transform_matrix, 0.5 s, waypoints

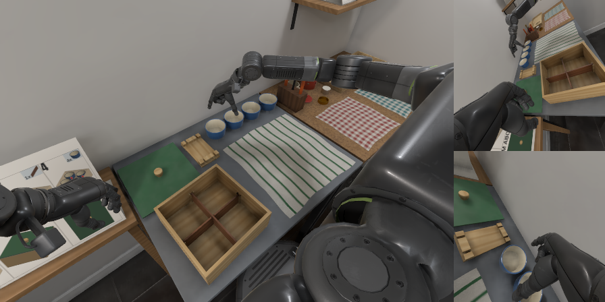R 608 -113 141, 0 0 -100, 89 46 0, 72, tips 15 -12 123, 15 105 124, 6 44 75, -10 40 66, -21 39 60. L 397 396 241, 0 -2 -100, -41 91 -1, 24, tips 15 -27 125, 21 -66 126, 4 -66 126, -13 -67 121, -27 -69 110. Base. Camera 60 329 692, 50 -42 -75, -66 -75 -2
right matrix: -0.460 0.888 -0.003 0.608 0.888 0.460 0.002 -0.113 0.003 -0.002 -1.000 0.141; gripper: 0.072; thumb: 0.015 -0.012 0.123; index: 0.015 0.105 0.124; middle: 0.006 0.044 0.075; ring: -0.010 0.040 0.066; little: -0.021 0.039 0.060
left matrix: -0.911 -0.413 -0.001 0.397 -0.413 0.911 -0.015 0.396 0.007 -0.013 -1.000 0.241; gripper: 0.024; thumb: 0.015 -0.027 0.125; index: 0.021 -0.066 0.126; middle: 0.004 -0.066 0.126; ring: -0.013 -0.067 0.121; little: -0.027 -0.069 0.110
base: 0.000 0.000 0.000

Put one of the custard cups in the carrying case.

right matrix: -0.451 0.892 0.003 0.639 0.892 0.451 0.000 -0.089 -0.001 0.003 -1.000 0.090; index: 0.016 0.106 0.124; middle: 0.006 0.043 0.075
left matrix: -0.909 -0.417 -0.001 0.398 -0.417 0.909 -0.010 0.398 0.005 -0.009 -1.000 0.242
